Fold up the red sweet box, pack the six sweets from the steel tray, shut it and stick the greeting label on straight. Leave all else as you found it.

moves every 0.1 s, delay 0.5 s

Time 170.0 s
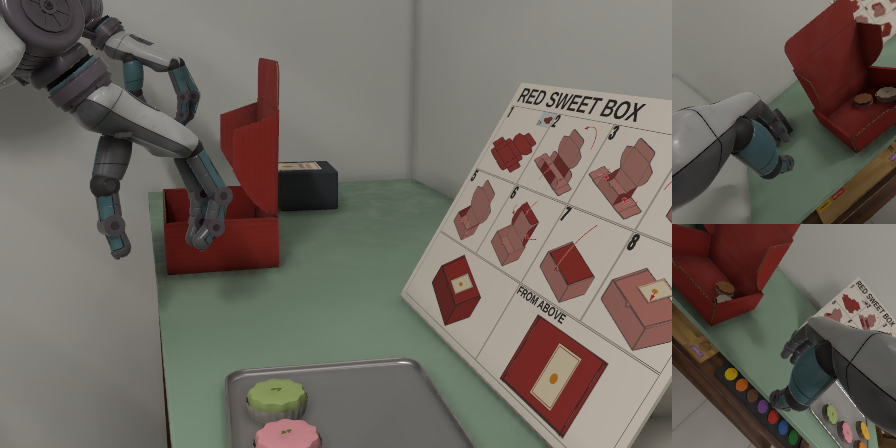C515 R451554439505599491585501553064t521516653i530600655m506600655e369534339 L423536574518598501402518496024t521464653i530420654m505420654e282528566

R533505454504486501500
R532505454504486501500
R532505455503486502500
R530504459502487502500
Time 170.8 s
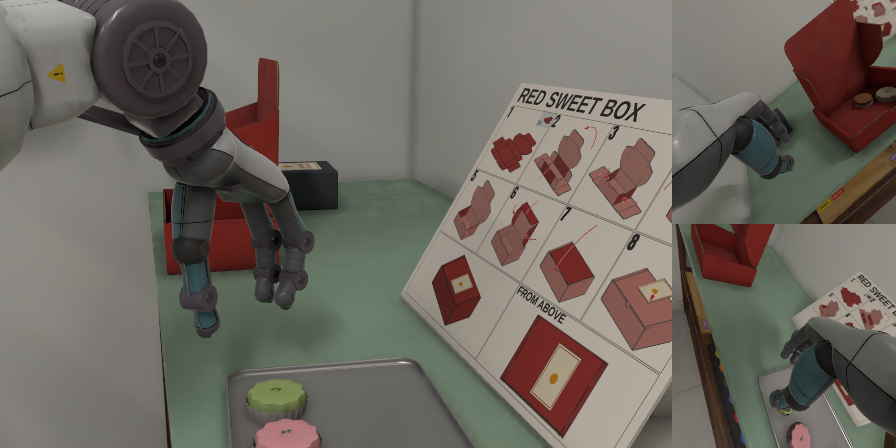C515 R479559401503600500554498584064t521516653i530600655m506600655e374512312 L423536574517598501402517496024t521464653i530420654m505420654e282528566

hold
hold
R500518501
R499533503
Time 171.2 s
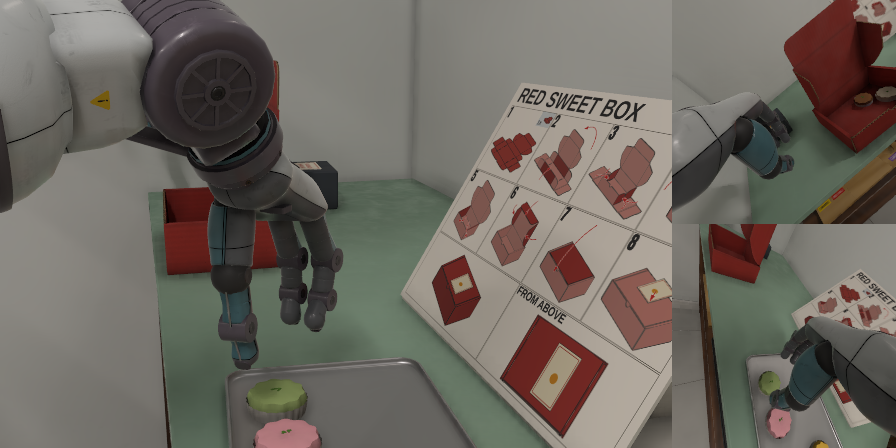C515 R485559392501600502545497589064t521516653i530600655m506600655e378509312 L423537574517598501402517496024t521464653i530420654m505420654e282528566

R497535503
R499523502t500503500i500498500m500498500
R500514500500500500500t500506500i500495500m500495500
R500508500t500501500i500499500m500499500
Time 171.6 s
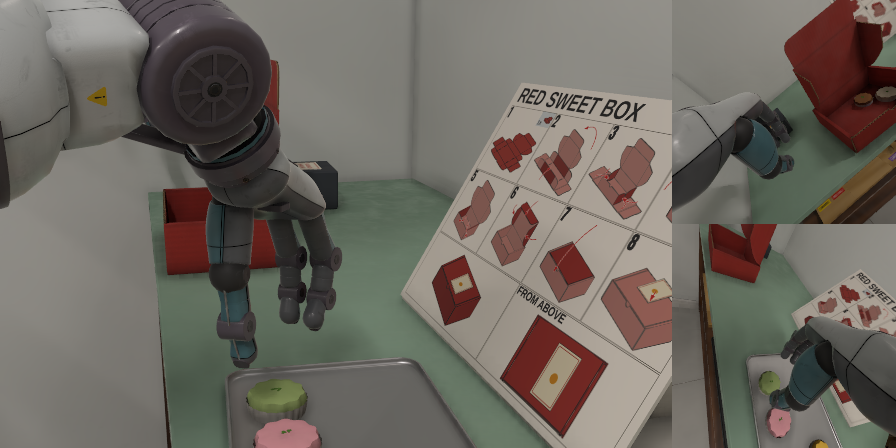C515 R485560392502600502545498589064t521516653i530600655m506600655e378509312 L423536574517598501402517496024t521464653i530420654m505420654e282528566

R500505500t500504500i500498500m500499500
R500505501t500501500m500498500
R500504501m500499500
Rt500504500i500496500m500497500
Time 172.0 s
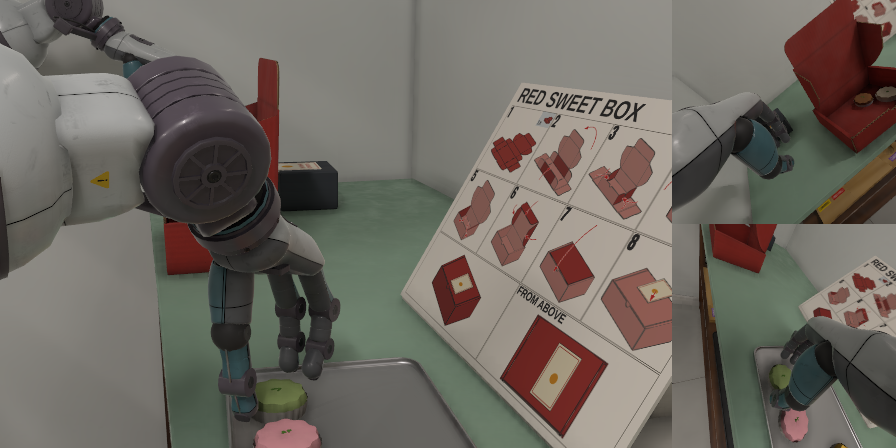C515 R485572393501600502545498589062t522517653i530599655m506599655e376513315 L423536574517598501402517496024t521464653i530420654m505420654e282528566

Rt500507499i500495499m500497499
hold
Rt500506500i500497500m500497500
Rt500505500i500497500m500498500
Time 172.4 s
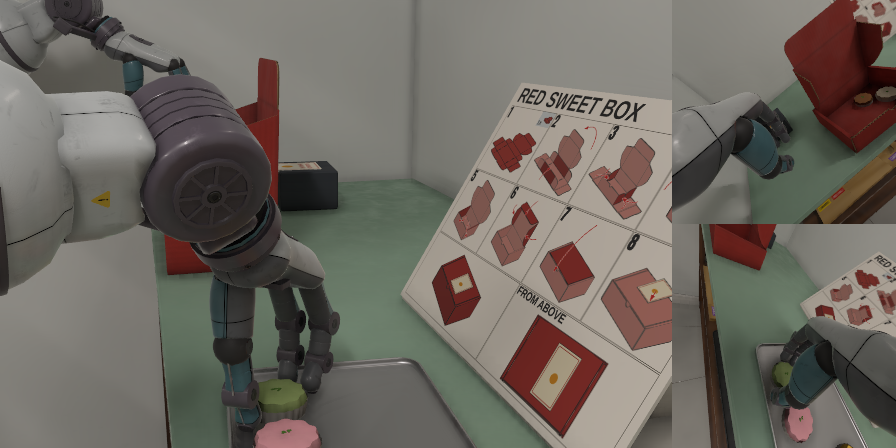C515 R485575393501600502545498589056t522520653i530596655m506596655e376514316 L423536574517598501402517496024t521464653i530420654m505420654e282528566

Rm500498500
Rt500506499i500496500m500497500
hold
Rt500507499i500496500
Ri500496499m500497499
hold
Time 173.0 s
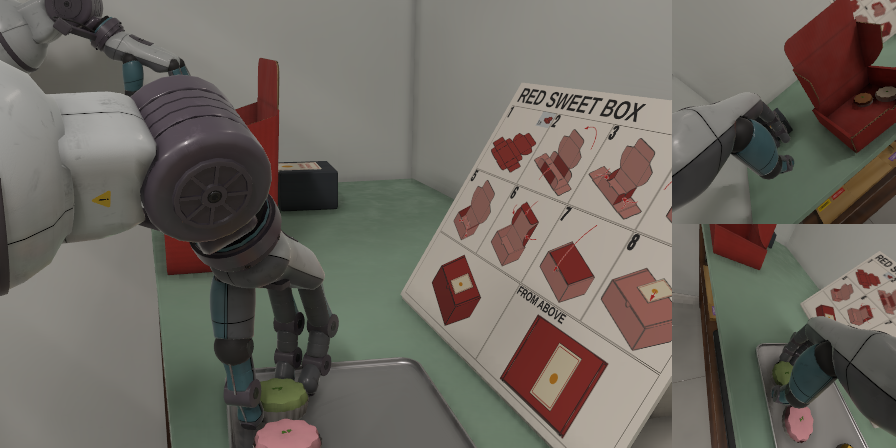C515 R485575393501600502545498589046t521525653i530591654m506592654e376514316 L423537574517598501402517496024t521464653i530420654m505420654e282528566

R500493500
R500479500
R499469503
R494469508
R486477518500499500500
R479484530500499499500
R473491539500499498500
R470493543500498498500
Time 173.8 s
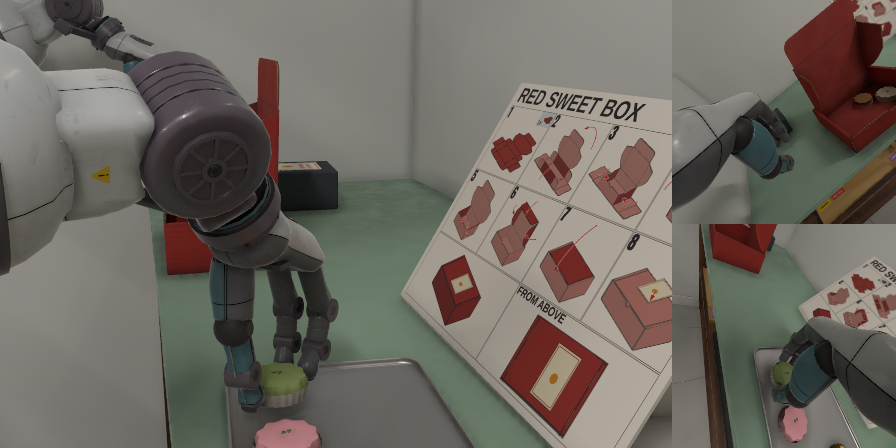C515 R485569393501600502545498589046t521525653i530590654m506591654e376513315 L423536574517598501402517496024t521464653i530420654m505420654e282528566

R469493544500498498500
R469494544500498498500
R469495544
R470494545500499499500
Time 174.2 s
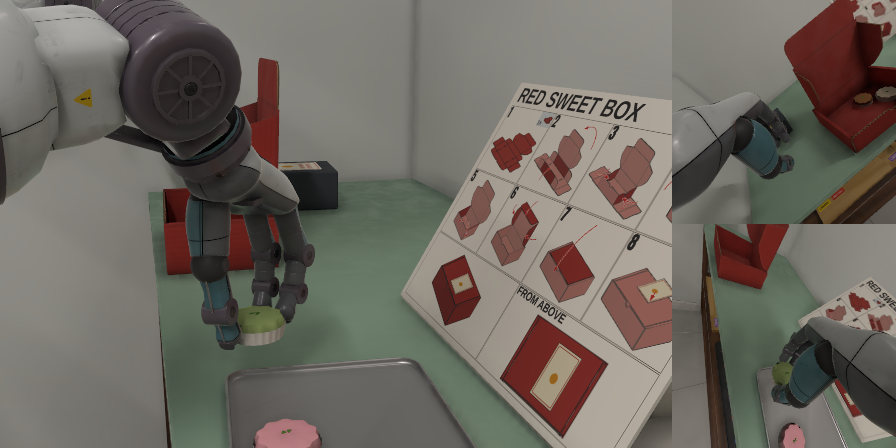C515 R478560403503600501544497590046t521525653i530590654m506591654e376511313 L423537574517598501402517496024t521464653i530420654m505420654e282528566

R469494545500498498500
R469494544500498498500
R469494543500498498500
R469493544500498498500
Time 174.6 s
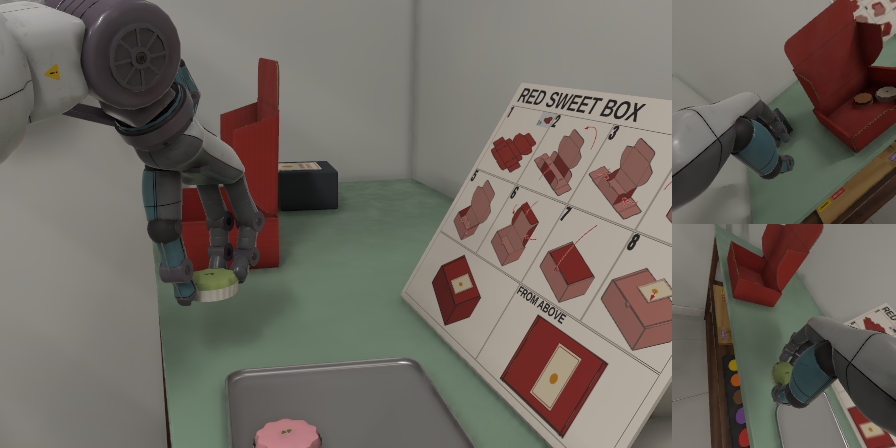C515 R465557422506600501542496591046t521525653i530590654m506591654e374515316 L423536574517598501402517496024t521464653i530420654m505420654e282528566

R469494545500499498500
R469494544499499498500
R472495545
R478496547500499499500
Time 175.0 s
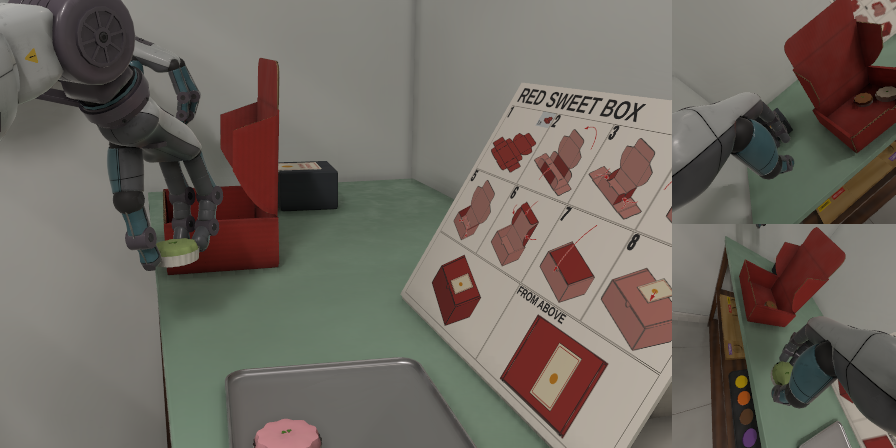C515 R451555441509600501540496592046t521525653i530590654m506591654e374521324 L423537574517598501402517496024t521464653i530420654m505420654e282528566

R487498549500499499500
R496500551500499499500
R502501553
R504502554
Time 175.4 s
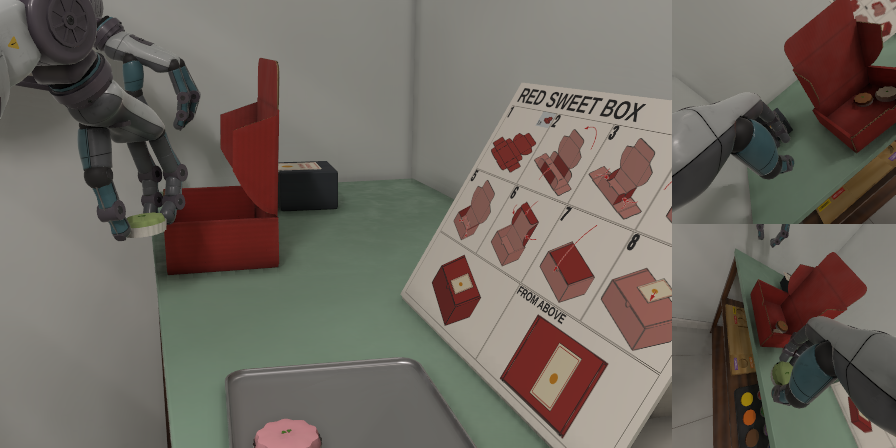C515 R438552460512599500538495592046t521525653i530590654m506591654e375528335 L423537574517598501402517496024t521464653i530420654m505420654e282528566

R504502554
R504502553
R506502552
R509503550
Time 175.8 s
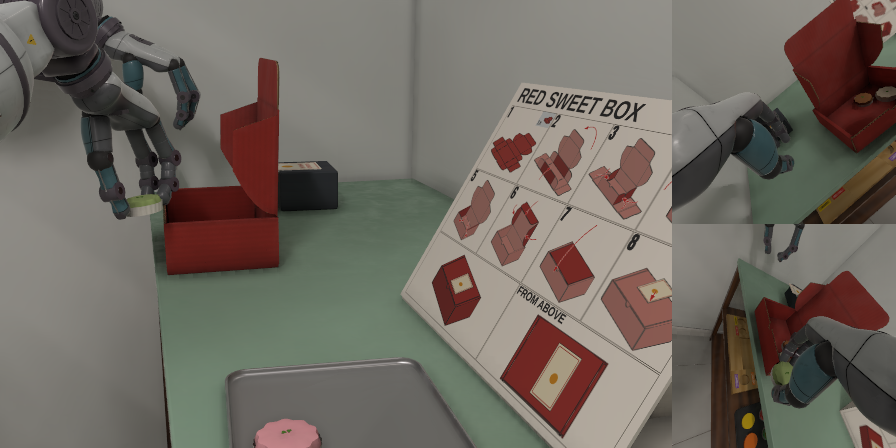C515 R434551481513599500537495593046t521525653i530590654m506591654e379533354 L423536574517598501402517496024t521464653i530420654m505420654e282528566

R513506545
R519511537
R526515526
R531520516
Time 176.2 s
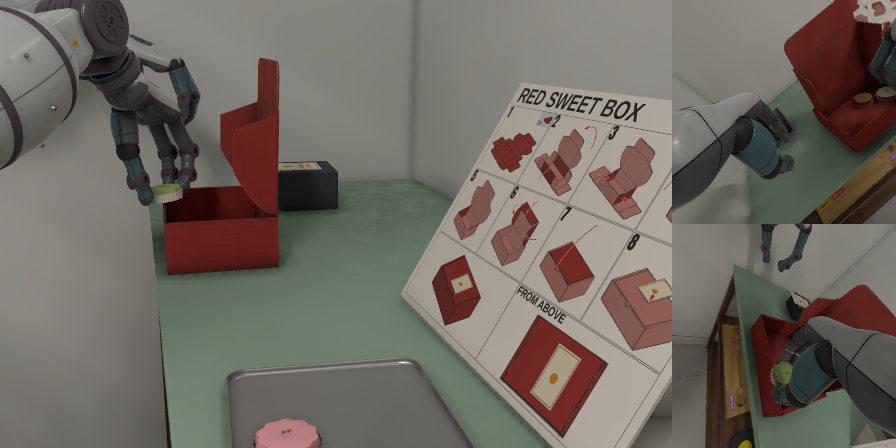C515 R435552504513599500537496593046t521525653i530590654m506591654e384534376 L423537574517599501402517496024t521464653i530420654m505420654e282528566

R531524509
R527527505
R518527503
R509526500t501507499i499496500
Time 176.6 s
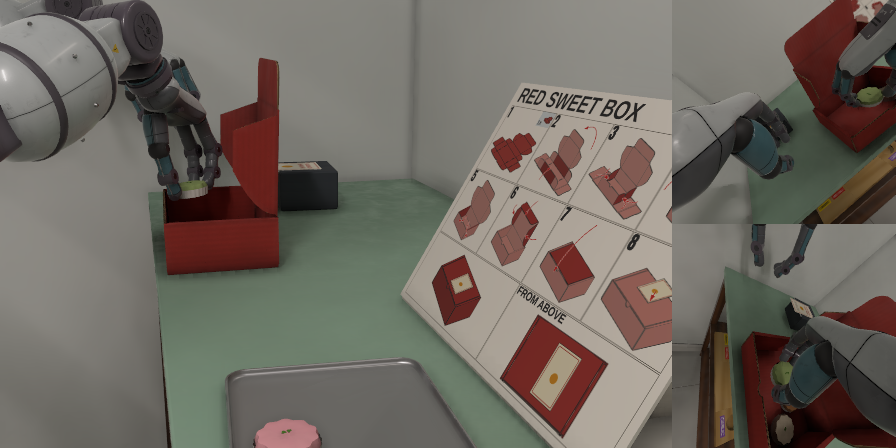C515 R442556523513599499537496593046t521525653i530590654m506591654e387531394 L423537574517598501402517496024t521464653i530420654m505420654e282528566

R503523499
R501519498
R500513499
hold
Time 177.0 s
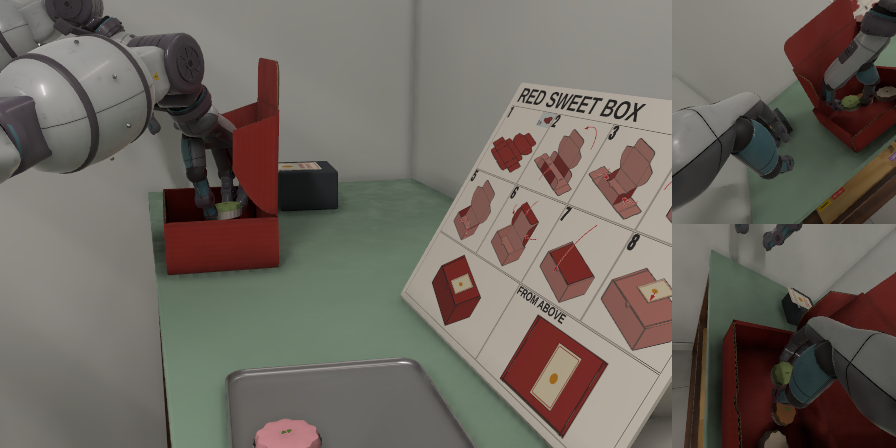C515 R454566527513599500537496593046t521525653i530590654m506591654e390528402 L423537574517598501402517496024t521464653i530420654m505420654e282528566

hold
hold
hold
Rt500503500i500498500m500498500
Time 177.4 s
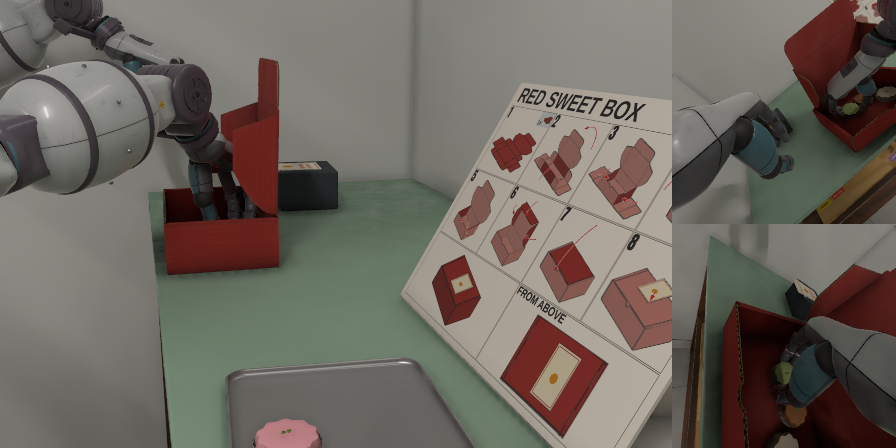C515 R455574527513599500537495593046t522525653i529590655m506591654e388529403 L423536574517598501402517496024t521464653i530420654m505420654e282528566

Rt500501500i500500501m500500501
Rt500499500i500501500m500501500
hold
Rt500498500i500501499m500501499
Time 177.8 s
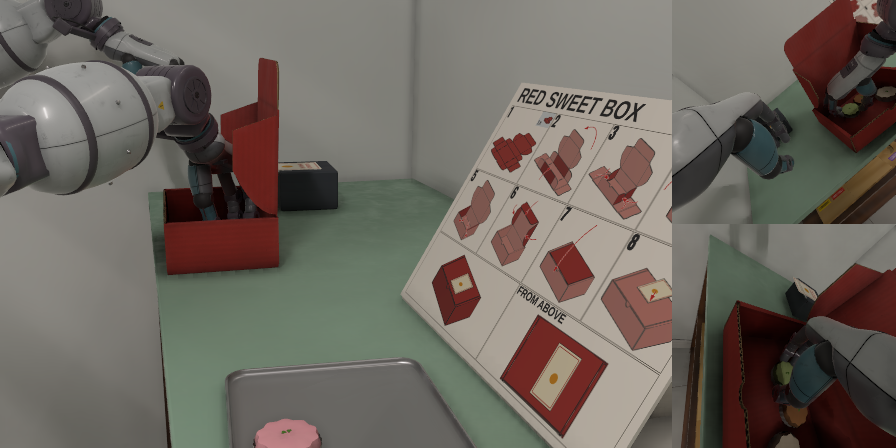C515 R455574527513599500537495593046t521525653i529591655m506591654e388529403 L423537574517598501402517496024t521464653i530420654m505420654e282528566

Rt501498500
Rt501496501i500502500m500503500
Rt501495501i500502500
Rt501494501m500503500
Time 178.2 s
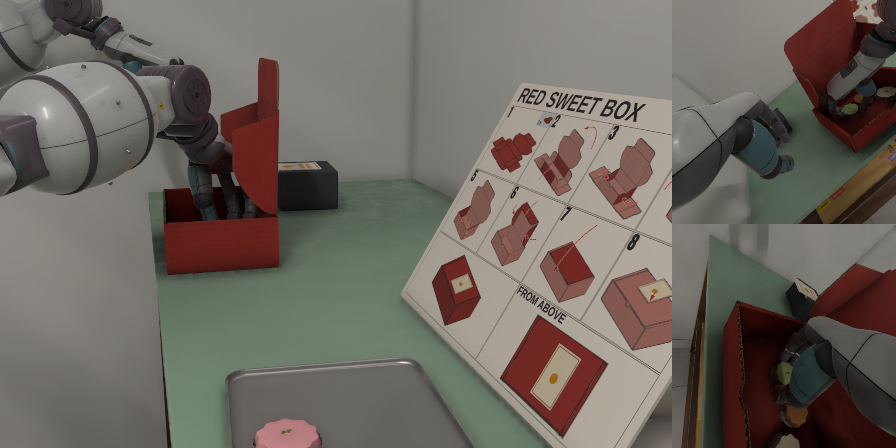C515 R455574528513599500537495593047t521525653i529592655m505593655e388529403 L423537574517598501402517496024t521464653i530420654m505420654e282528566

hold
R500496498t501493500
R498481498m500502500
R492467497t501498500m500500499
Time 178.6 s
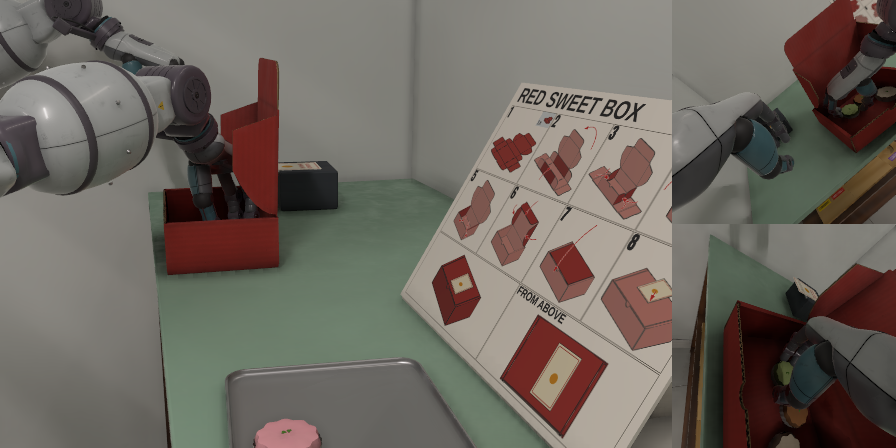C515 R455574528513599500537495593049t521525653i529594655m506594654e388530403 L423536574517598501402517496024t521464653i530420654m505420654e282528566

R481463495t500502500m500499500
R472469490
R468473486
R470478478t500496500i500505500m500504500
R476485466
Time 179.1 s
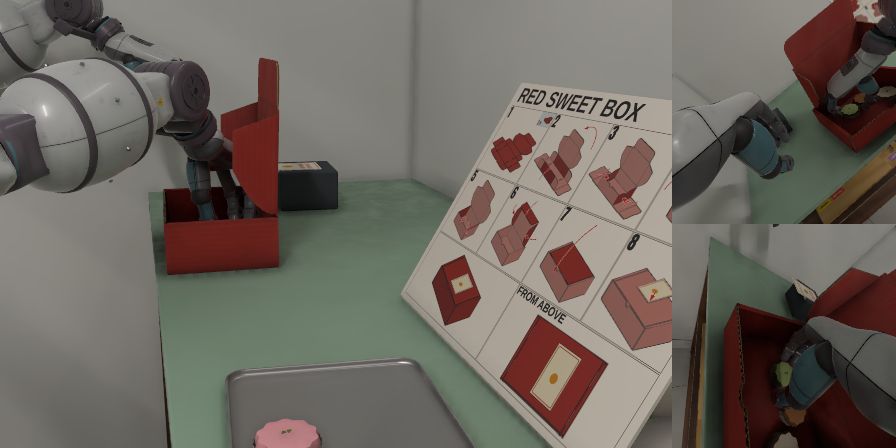C515 R454571527513599500537495593057t521519653i529595655m506597654e388530402 L423537574517598501402517496024t521464653i530420654m505420654e282528566

R482492455
R488496448
R492498446
R495498445
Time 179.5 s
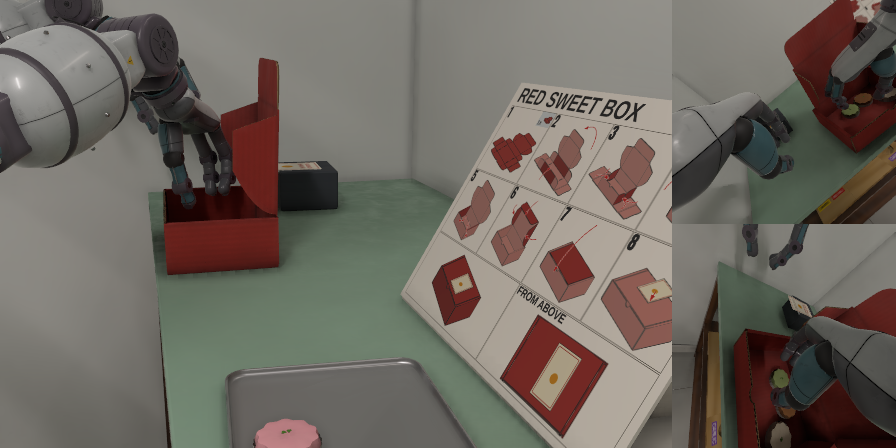C515 R444557523514599501537494593055t522520653i529595655m506596654e387531396 L423536574517598501402517496024t521464653i530420654m505420654e282528566

R496500445
R496500445
R498500445
R502500446
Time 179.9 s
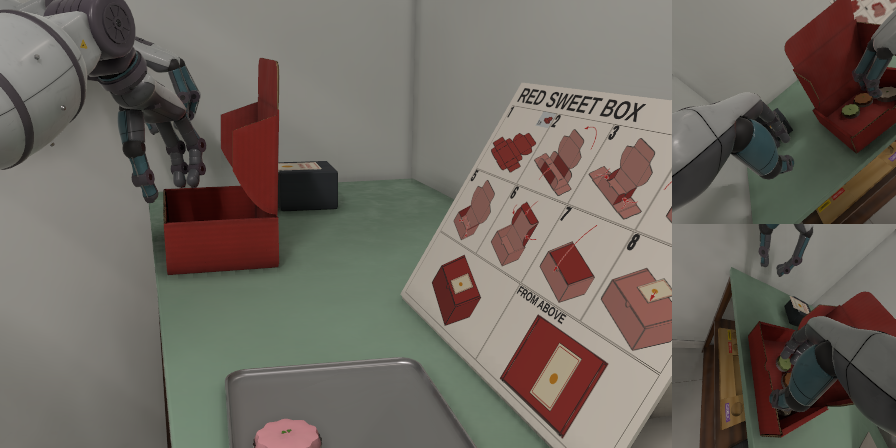C515 R436552506514599501537494593063t521516653i530600655m506600654e383535379 L423536574517598501402518496024t521464653i530420654m505420654e282528566

R510502448499499502500
R519504449
R525504451500499502500
R527505452500498503500
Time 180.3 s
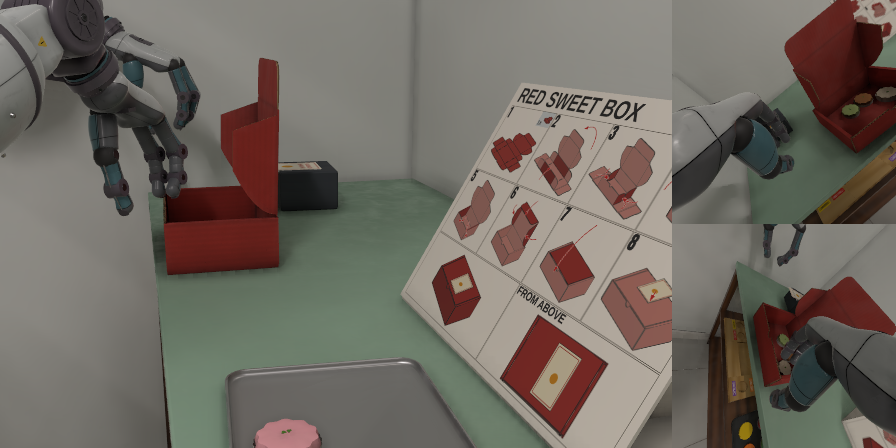C515 R434551483514599501537494593063t521516653i530600655m506600654e378535358 L423536574517598501402518496024t521464653i530420654m505420654e282528566

R528505453500498503500
R529504453500498502500
R528505453500498502500
R529504452500499502500
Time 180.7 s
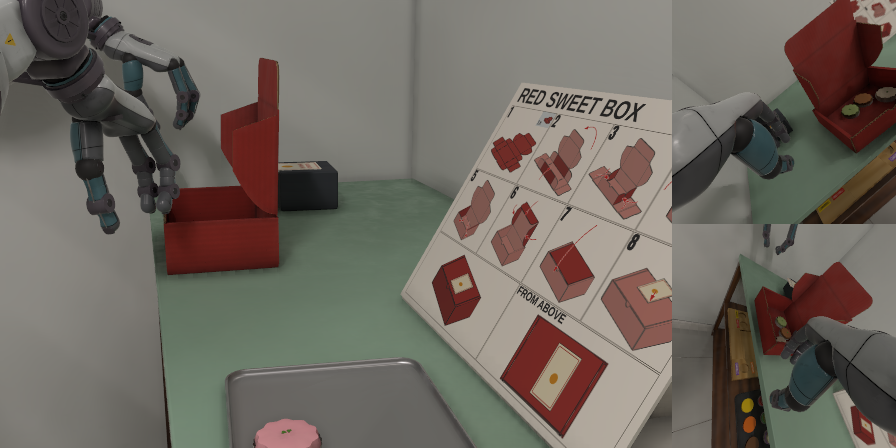C515 R437551460513599501536495593063t521516653i529600655m506600654e375529337 L423536574518598501402518496024t521464653i530420654m505420654e282528566

R528505452500499502500
R528505453500498502500
R528505454500498502500
R528504453500498502500
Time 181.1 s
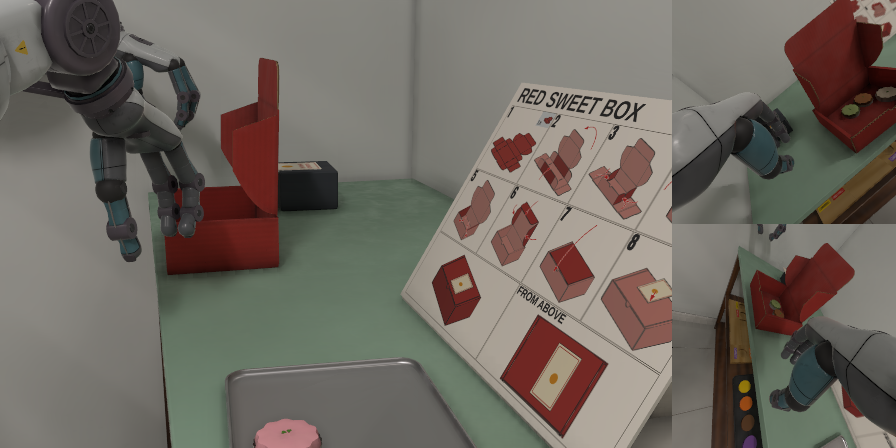C515 R449553440510600501533496594063t521516653i529600655m506600654e374521323 L423536574517598501402517496024t521464653i530420654m505420654e282528566

R528505453
R528504453500499502500
R528504453499498502500
R528504453499498502500
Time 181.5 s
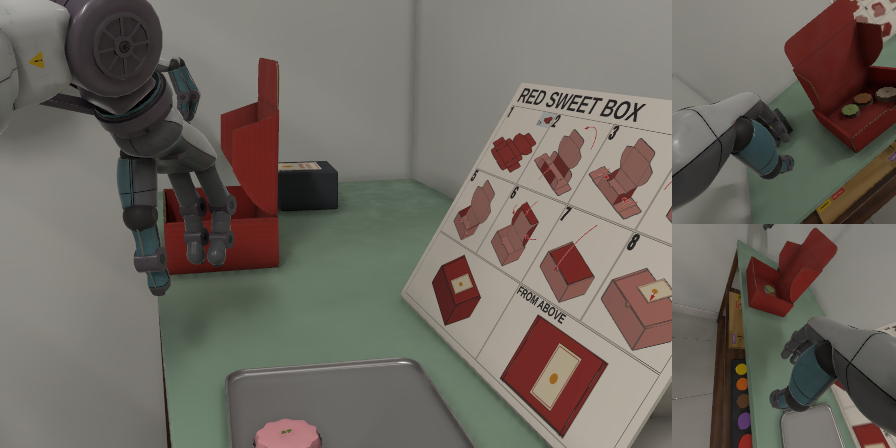C515 R461555420507600502530496595063t521516653i529600655m506600654e374513313 L423536574517598501402517496024t521464653i530420654m505420654e282528566

R528505454500498502500
R528505454
R521503464499499501500
R510501483
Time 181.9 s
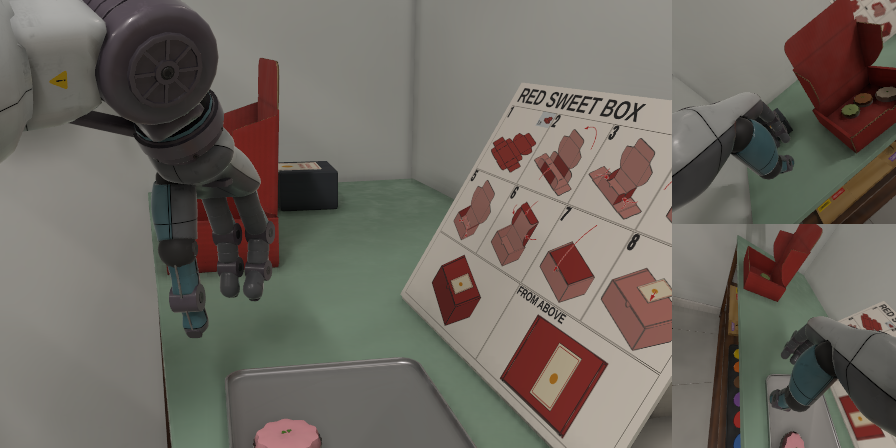C515 R473557399504600503528496596063t521516653i529600655m506600654e375507309 L423536574517598501402517496024t521464653i530420654m505420654e282528566

R502500497
hold
hold
hold
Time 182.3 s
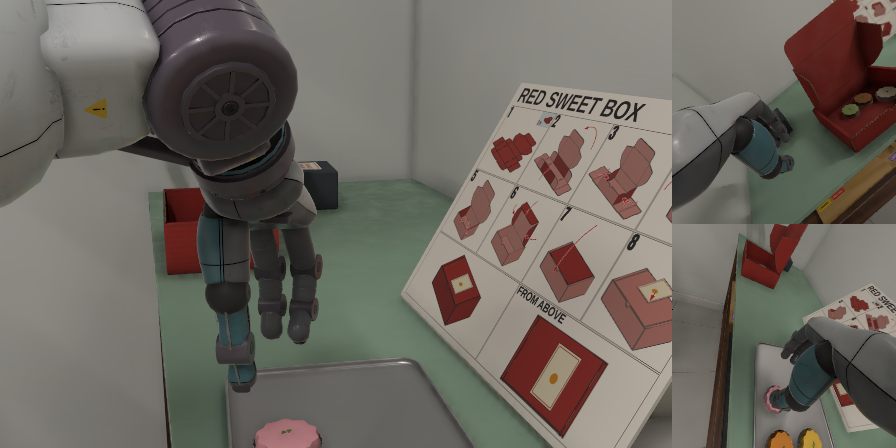C515 R486559379501600503525496597063t521516653i529600655m506600654e379504309 L423537574517598501402517496024t521464653i530420654m505420654e282528566

R499517500
R499532501
R498534502
R500523501t500503500i500498500m500499500
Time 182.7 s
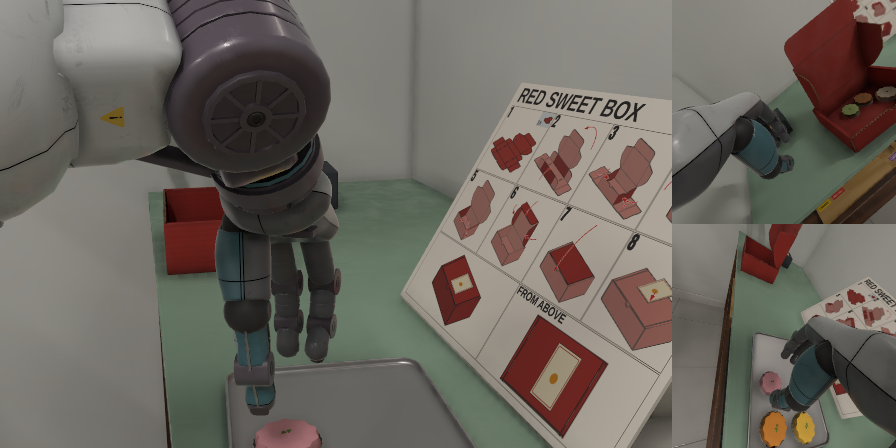C515 R488559375501600502525498597063t521516653i529600655m506600654e381503310 L423537574517598501402517496024t521464653i530420654m505420654e282528566

R500513500t500505500i500495500m500495500
R500508499
R500505499i500499500m501500500
R500506500t500506500i500497500m500499500
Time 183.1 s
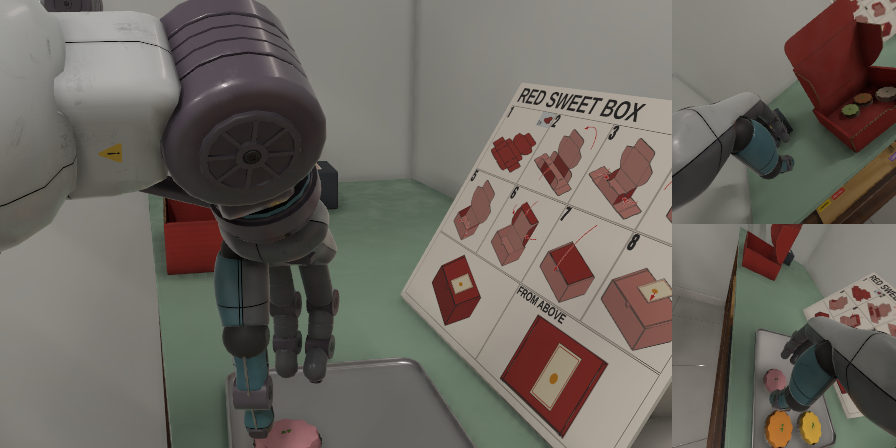C515 R488566375500600502525498597063t521516653i529600655m506600654e380506311 L423537574517598501402517496024t521464653i530420654m505420654e282528566

R500504500t500499500i501500500m500500501
Rt500502500i500497500m500498500
Rt499500500
Rt500505500i500495500m500495500
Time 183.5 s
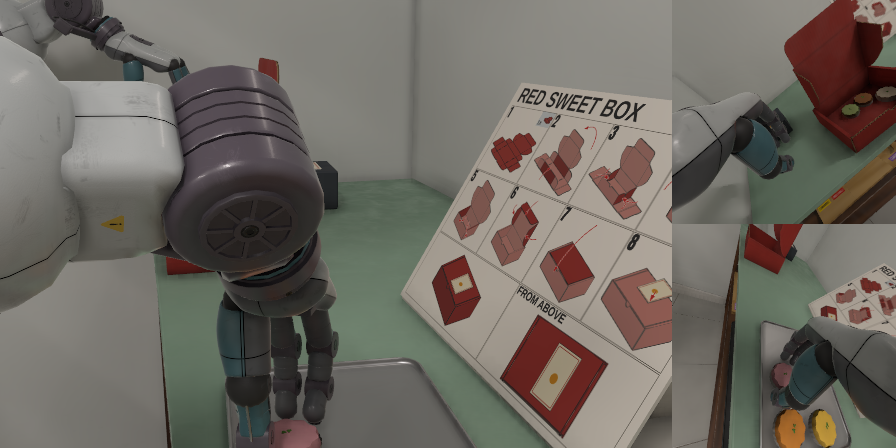C515 R488573375501600502525498597055t522520653i529596655m506596654e380508313 L423536574517598501402517496024t521464653i530420654m505420654e282528566

Rt500507500i500493500m500492500
Rt500510500i500490500m500490500
R500501500t500501500i500499500m500500499
Rt500505499i500499499m500501499
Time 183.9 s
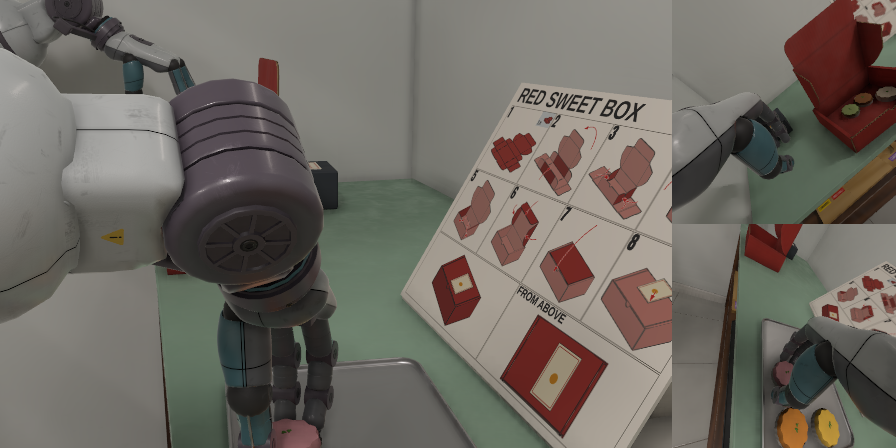C515 R488575375501600502525498597053t522522653i530594655m506596655e380509314 L423537574517598501402517496024t521464653i530420654m505420654e282528566

Rt501507499i500498499m500500499
Rt501509499i500495499m500497499
hold
Rt500507499
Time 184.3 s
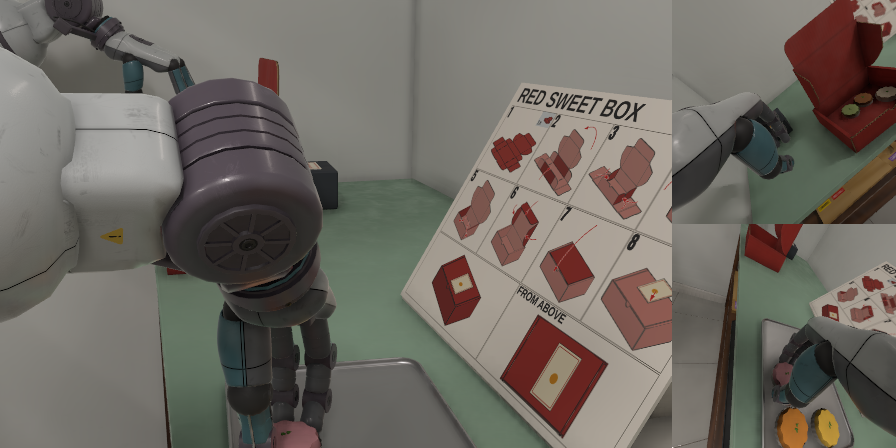C515 R488575375501600502525498597045t521524654i530589655m506590655e380509314 L423536574517598501402517496024t521464653i530420654m505420654e282528566

hold
R500498501
R500486501
R500472501
R497467506
R491472514501499500500
R484481527501498500500
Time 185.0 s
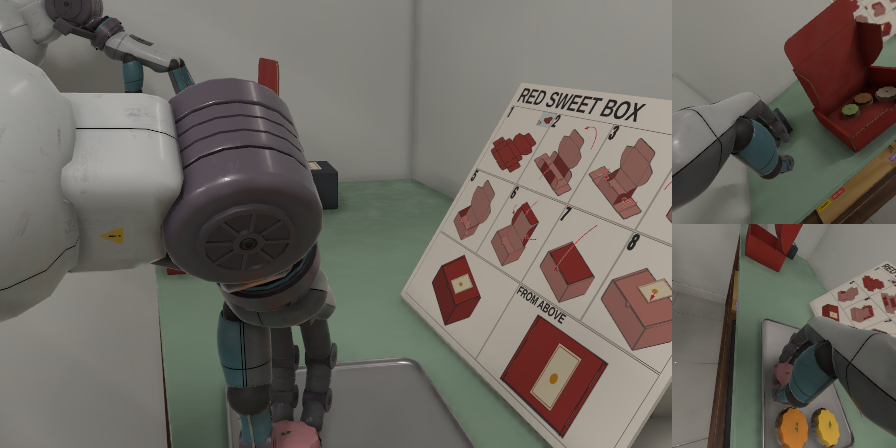C515 R488575375501600502525498597045t521525653i530590655m506592654e380509314 L423537574517598501402517496024t521464653i530420654m505420654e282528566

R478488538500497501500
R474494545499497501500
R473495547500497501500
R472495548500496501500e500506506
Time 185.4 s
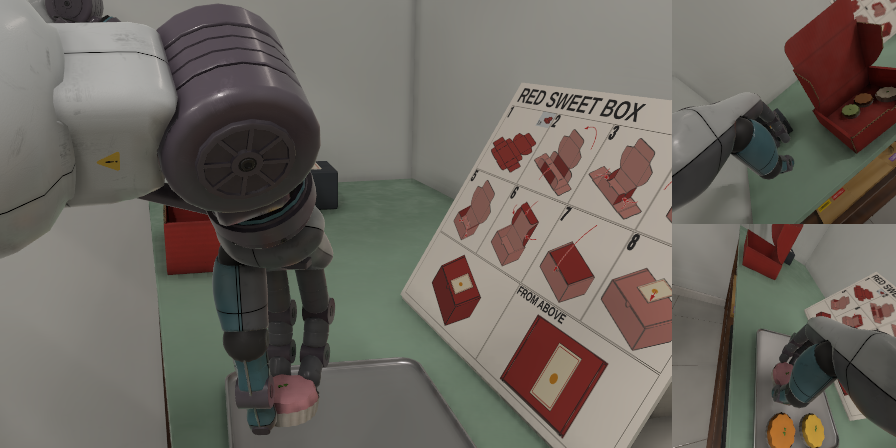C515 R487564377501600502525498597045t521525653i530590655m506592654e379506311 L423536574517598501402517496024t521464653i530420654m505420654e282528566

R472494548500496500500e502506508
R473494547500497500500e502508510
R472495547501497501500
R472495548501497501500
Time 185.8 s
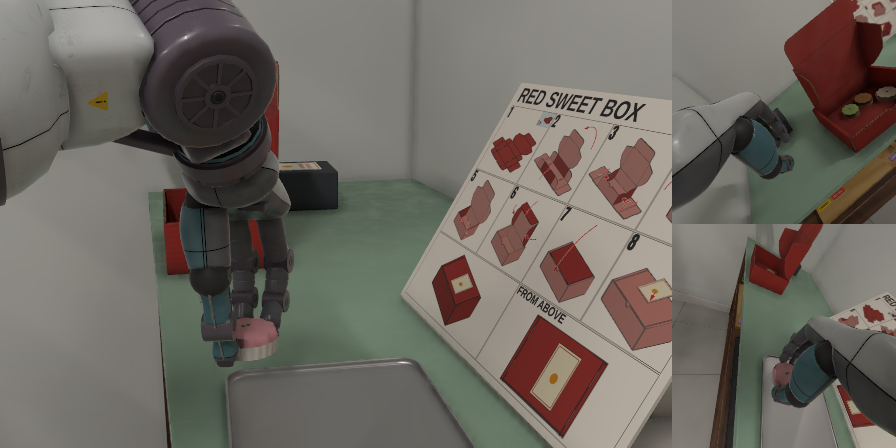C515 R477559393501600501521499598045t521525653i530590655m506592654e378507311 L423537574517598501402517496024t521464653i530420654m505420654e282528566

R472495548500497501500
R472495547500496501500
R472494547500496501500
R473494547500497500500
